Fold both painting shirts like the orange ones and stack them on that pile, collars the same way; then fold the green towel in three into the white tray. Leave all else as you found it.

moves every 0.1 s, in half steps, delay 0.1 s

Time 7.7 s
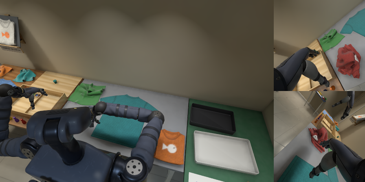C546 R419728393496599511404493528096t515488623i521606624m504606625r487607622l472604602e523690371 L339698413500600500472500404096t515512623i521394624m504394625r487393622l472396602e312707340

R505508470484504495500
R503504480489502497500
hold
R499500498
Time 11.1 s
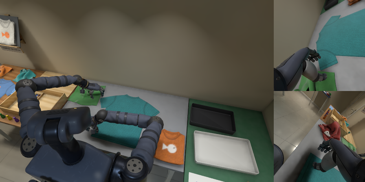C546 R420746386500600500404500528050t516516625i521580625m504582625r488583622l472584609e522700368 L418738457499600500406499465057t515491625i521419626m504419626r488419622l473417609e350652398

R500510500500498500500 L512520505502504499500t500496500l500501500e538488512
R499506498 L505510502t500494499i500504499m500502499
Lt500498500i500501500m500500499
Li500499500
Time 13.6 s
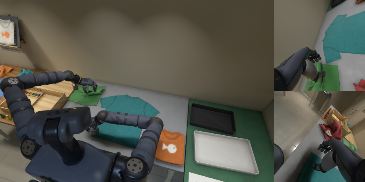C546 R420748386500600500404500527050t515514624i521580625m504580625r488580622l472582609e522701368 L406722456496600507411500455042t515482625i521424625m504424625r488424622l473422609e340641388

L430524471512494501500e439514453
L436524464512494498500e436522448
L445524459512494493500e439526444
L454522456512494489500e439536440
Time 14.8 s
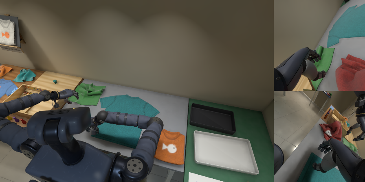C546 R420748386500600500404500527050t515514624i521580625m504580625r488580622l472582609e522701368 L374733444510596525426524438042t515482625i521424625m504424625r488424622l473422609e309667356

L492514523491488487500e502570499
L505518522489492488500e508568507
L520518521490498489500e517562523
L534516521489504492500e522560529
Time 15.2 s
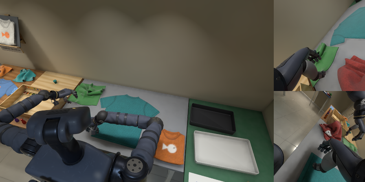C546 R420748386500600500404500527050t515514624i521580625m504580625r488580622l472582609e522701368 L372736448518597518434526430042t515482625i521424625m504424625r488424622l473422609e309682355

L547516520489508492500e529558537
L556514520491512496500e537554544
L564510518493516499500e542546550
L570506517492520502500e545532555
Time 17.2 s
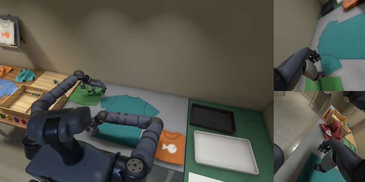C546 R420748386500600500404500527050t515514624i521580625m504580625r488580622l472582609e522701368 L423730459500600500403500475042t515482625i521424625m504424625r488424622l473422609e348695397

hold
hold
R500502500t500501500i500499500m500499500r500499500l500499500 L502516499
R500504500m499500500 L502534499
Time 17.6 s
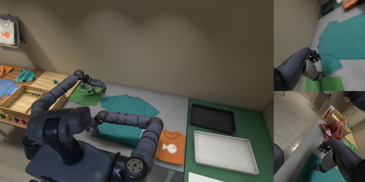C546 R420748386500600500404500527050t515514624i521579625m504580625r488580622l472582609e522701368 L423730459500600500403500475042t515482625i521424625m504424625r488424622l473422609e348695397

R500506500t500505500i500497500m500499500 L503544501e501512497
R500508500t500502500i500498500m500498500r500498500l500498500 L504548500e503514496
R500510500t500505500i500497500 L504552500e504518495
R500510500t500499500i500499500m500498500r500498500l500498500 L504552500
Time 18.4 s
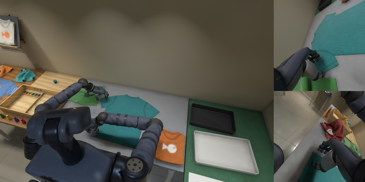C546 R420752386500600500404500527044t515517624i521576625m504577625r488577622l472579609e522703367 L424750460500600500403500475042t515482625i521424625m504424625r488424622l473422609e350702395

R500512500 L499524498
R500510500 L500518500
R500510500 L500514500
R502510499 L500512500
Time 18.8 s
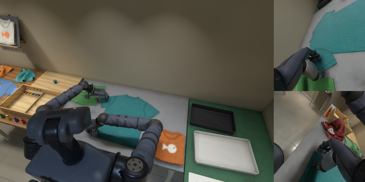C546 R420755386500600500404500527043t515517624i521576625m504576625r488577622l472579609e522705367 L424755460500600500403500475042t515482625i521424625m504424625r488424622l473422609e351705395

R502508499 L500508500
R500506500
hold
hold
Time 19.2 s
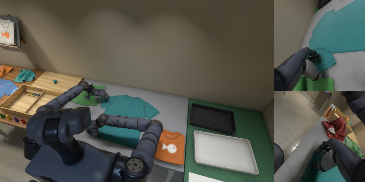C546 R420756386500600500404500527043t515517624i521576625m504576625r488577622l472579609e522706366 L424756460500600500403500475042t515482625i521424625m504425625r488424622l473422609e351705395

hold
Rt500505500i500495500m500495500r500495500l500494500 Lt500495500i500505500m500505500r500505500l500505500
hold
Ri500495500m500495500r500495500 Li500505500l500505500
Rt500501500i500499500m500499500r500495500l501496500 Lt501485497i500507499m500503499r500505500l500505500
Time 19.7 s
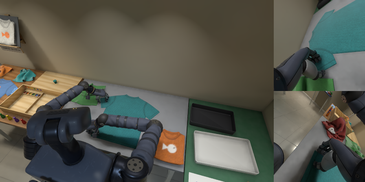C546 R420756386500600500404500527037t515520624i521572625m504572625r488572622l472573609e522706366 L425756460500600500403501475034t515478625i521428625m504429625r488428622l473426609e351705395

Rt501508498i500496499m500498499r500494500l501495500 Lt503472491i500514496m500507498r500505500l500505500
Rt500503500i500499500m500499500r499500500l500501500 Lt503474491i500514496m500507498r500505500l500505500
Rt501505500i500497500r500497500l500497500 Lt501490497i500507499m500505500r500504500l500504500
Rt501510498i500494499m500497499r500497500l500497500 Lt499504503i500501501r500504500l500504500
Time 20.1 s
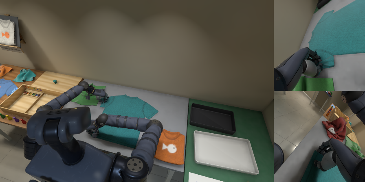C546 R420756386500600500404500527031t515524624i521569625m504570625r488568622l472571609e522706366 L424757460500600500403500475002t517454618i521439623m504435623r488434622l473432609e351705395

Rt502523493i500487496m500493498r500495500l500495500 Lt500498500i500505499m500503500r500504500l500504500
Rt504535486i500481494m500489497r500496500l500496500 Lt500498500i500504499m500503500r500504500l500504500
Rt504531485i499482494m500489497r500497500l500497500 Lt501486494i499510497m500506499r500503500l500504500
Rt503521489i499486495m500491498r500496500l500496500 Lt503475486i499516494m500509497r500503500
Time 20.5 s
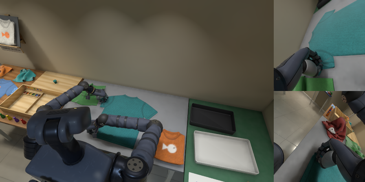C546 R420757386500600500404500527000t517546618i521558623m504561623r488563622l472565609e522706366 L424757460500600500403500475002t517456620i521441623m504438624r488439622l472437609e351705395

Rt503518490i499482493m500493498r500495500l500495500 Lt503475486i499517494m500509497l500502500
Rt504519490i500481493m500493498r500495500l500495500 L500502500t503474485i499519493m500508497r500502500l500502500
Rt504520489i499480492m501493498r500496500l500495500 Lr500502500l500502500
Rt504520489i498480492m501492498r500496500l500496500 Lt504473484i500521491m501509497r500503500l500503500
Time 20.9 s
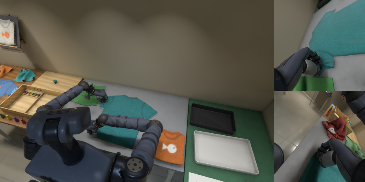C546 R420756386500600500404500527000t516549618i522558624m504556622r488558622l472559609e522706366 L424756459500600500403500475000t516454620i519440624m504442623r488442622l472440609e351705395

Rt504521488i499479491m501492498r500496500l500496500 Li501522491r500503500
Rt506522488i503478491m501491497 Lt505472484l500502500
Rt505523487i501478490m501490496r500497500l500498500 Lt505472483m500509496r500502500l500502500
Rt504523486i497478490m500489495r500497500l500498500 Li504523491m500510496
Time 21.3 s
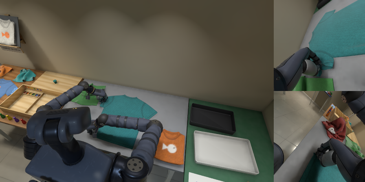C546 R420756386500600500404500527000t515550618i521557625m504556624r488553622l472555609e522706366 L424756459500600500403500475000t515454620i516440625m504443624r488445622l472443609e351705395

Rt505524486i499477490l500498500 Lt506471483r500502500
Ri499476489 Ll500501500
Rt505525485m502489495r500498500l501498500 Li502524490m501510496l500501500
Ri497477489m502488495 Lt504471482r500501500l500502500
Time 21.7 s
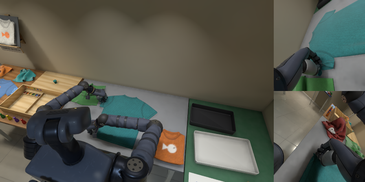C546 R420756386500600500404500527000t515550619i522555625m503555624r488551622l472553609e522706366 L424756460500600500403500475000t516453621i518440625m503444624r488447622l472444609e351705395

Rt505526484l500498500 Li501525489r500501500
Rr500498499 Lt503470482i500525489m501510495r500502500
Ri497477489m501488494l500498500 Ll500501500
Rt506527483m502487494
Ri497476488r500499500 Lt504470481i500526488
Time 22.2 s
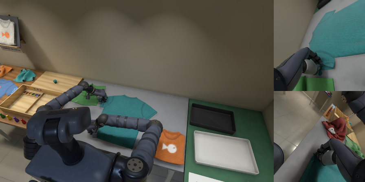C546 R420756386500600500404500527000t514551619i522552625m502554625r487549622l472550609e522706366 L424756459500600500403500475000t517453621i519440626m503445624r488448622l472446609e351705395

Rr500498500 Ll500501500
Rm500486493
Rr500499500 Lr500501500
hold
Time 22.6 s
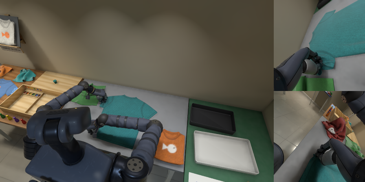C546 R420756386500600500404500527000t514552619i522552625m504556626r487547622l472549609e522706366 L424756460500600500403500475000t519452621i522440626m504446624r488449622l472447609e351705395

hold
Ri497479489
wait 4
Li497526488
hold
hold
hold
Lm501509496
hold
hold
Li496526488
hold
R503500501 L502502499t502471481
R504496500501500502500 L505492497499504503500
R506490499501500506500 L511480494500508504500
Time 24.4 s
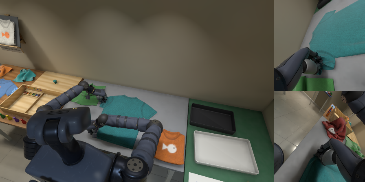C546 R420756386500600500404500527000t514552619i522551625m503556626r487548622l472549609e522706366 L425756460500600500403500475000t519451621i523440626m504447624r488449622l472447609e351705395

R508486498502500508500 L518470495500510504500
R509484495502500508500 L521464493501510506500
R512484496503500510500 L526462493499512507500
R513482495504500512500 L529462491499514507500
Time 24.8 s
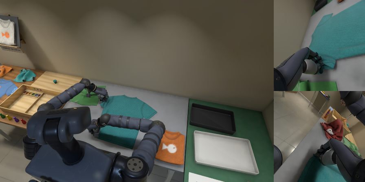C546 R421754386495600501404495527000t514552619i522551625m503556626r487548622l472549609e526706364 L428750458496600500402497482000t519451620i524440626m504448624r488450622l472447609e354703397

R516482496504500512500 L535462488502514508500
R518482495503500510500 L539464488502514508500
R519484492503500510500e532496483 L543468487500514509500
R520488494504500512500e533498480 L543474487500514509500
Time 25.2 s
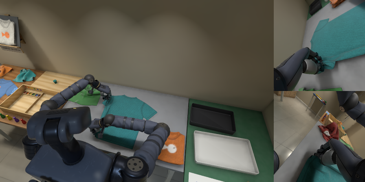C546 R424750385487599504405486527000t514552619i522551625m503556626r487548622l472549609e532706361 L435742456491600502401491492000t520451620i524440626m504448624r488450622l472447609e360699401

R520490494502500512500 L543478487499514507500l500501500e538478516
R520492494501500511500m502485492 L543482487501514506500
R517494493503500510500 L538490487501512506500
R513496495502500508500 L535496488501510506500i496527488
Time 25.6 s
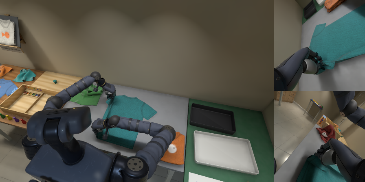C546 R428747384478597506406477526000t514552619i522551625m504556626r487548622l472549609e539706356 L444737454485599503401485503000t520451620i524440626m504448624r488450622l472448609e369694405

R512498496501500506500 L529496491500510504500
R510500497501500506500 L521498493499508503500
L511500494m501508496r500501500
hold
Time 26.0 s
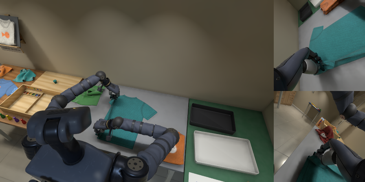C546 R431747383473596507408472526000t515552619i522551625m507557627r487548622l472549609e543707352 L451737452482598504402481510000t519450620i521440626m504448624r488450622l472448609e375693406

R500500500
hold
hold
hold
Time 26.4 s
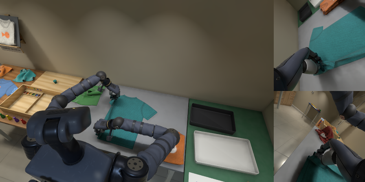C546 R431747383472596507408471526000t515552619i522551625m507557627r487548622l472549609e544707352 L451737451482598504402481510000t519450620i521440626m504448624r488450622l472448609e376693406

hold
L500500500
L503500501
R506500499501500502500 L514502497501504502500
R512502496503500505500 L527504490503508505500
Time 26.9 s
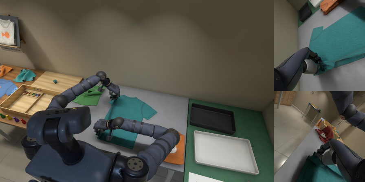C546 R431747383472596507408472526000t515552619i522551625m507557627r487548622l472549609e544707352 L451737451482598504402481510000t519450620i521440626m504448624r488450622l472448609e376693406

R517504493503500510500 L536508488501512506500
R519504492503500510500 L541512487501514506500
R520506494504500512500 L543518487502514508500
R520510494504500512500 L542526485500516509500
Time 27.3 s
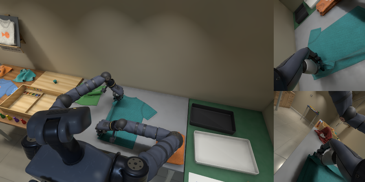C546 R434747382467594509410466525000t515552619i522551625m507557627r487547622l472549609e548708348 L458738449478597507404477518000t519450620i521440626m504449624r488450622l472448609e384693407

R519514492502500512500 L540532486500516509500
R517516493502500512500 L538536487502516508500
R514516497504500512500 L533536489502514508500
R512516496503500510500 L525536491502514508500
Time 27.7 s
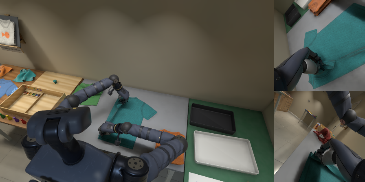C546 R438750381458590511413457524000t515552619i522551625m507557627r487547622l472549609e553708342 L467745447473596510409471529000t519450620i521440626m504449624r488450622l472448609e396694406

R508514498502500508500 L519530492501512506500
R506512499501500506500 L513524495500508504500
R504506500502500504500 L506514499501504502500
hold
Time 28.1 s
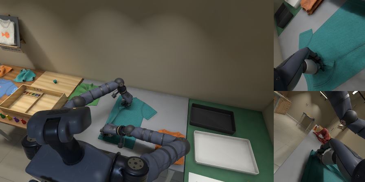C546 R440753380452587513416451524000t514552619i522551625m507557627r487547622l472549609e555708339 L471752445469594513413466537000t519450620i521440626m504449624r488450622l472448609e404695404

hold
R497500499
hold
hold
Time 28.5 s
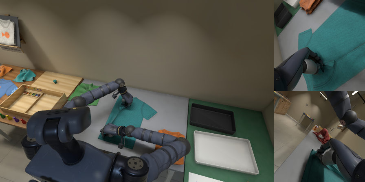C546 R440753380452587513416450523000t514552619i522551625m507557627r487547622l472549609e555708339 L471753445469594514414466537000t519450620i521440626m504449624r488450622l472448609e404695404

hold
Rt505521487i497483491m498486493r500502500l499501500 Lt501475485i499524489m501505497r499498500l500498500
Rt503503498i499496497m498496496r500508500l499506501 Lt499494496i499511495m500496500r499491500l499493501
Rt501480504i500512501m498509498r499518500l499517501 Lt497517503i501496498m500485501r500484500l499483501
Rt501472506i500517502m499513499r499523501l501517500 Lt496526504i502491499m500485501r500482500l501486500
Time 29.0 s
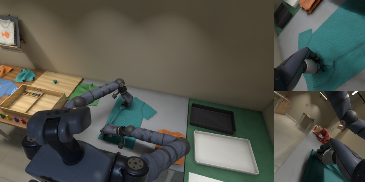C546 R440753380452587513416450523000t514552619i523550624m505557627r487550622l472551609e555708339 L471753445469594514414466537000t519450620i519440626m504448623r487448622l472446609e404696404

Rt502468506i500515501m499513499r500515500l501514499 Lt496529504i501490499m500484501l501491499
Rt501484502i499510500m499507500l501509499 Lt498515502m500493501r500494500l501493499
Rt500496500m500501500 Lt500504501i500498501
hold
